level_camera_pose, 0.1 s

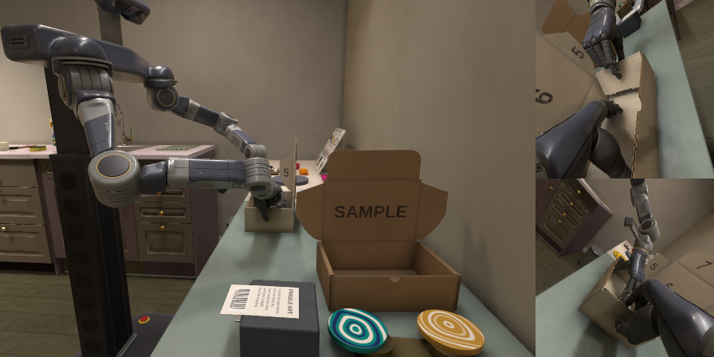R -6 299 869, 16 94 32, 3 -32 95, 8, tips 16 33 124, 15 68 126, 6 43 67, -10 41 60, -21 40 54. L -6 347 1015, 1 100 -1, -47 1 88, 96, tips 15 19 118, 21 -111 120, 3 -116 119, -12 -116 116, -28 -113 96. Base. Camera 357, 0 21 98, 100 1 0
R499575467516594532503468595008t500500500i500500500m500500500r500500500l500500500 L499587504501600499453501588096t500500500i500500500m500500500r500500500l500500500 B500500500

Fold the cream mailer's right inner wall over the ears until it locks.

R499577467516593534502465594017t499491500i500504499m500501503r500500503l501499502 L498589504500600499454501589096t501492502i500501501m500503502
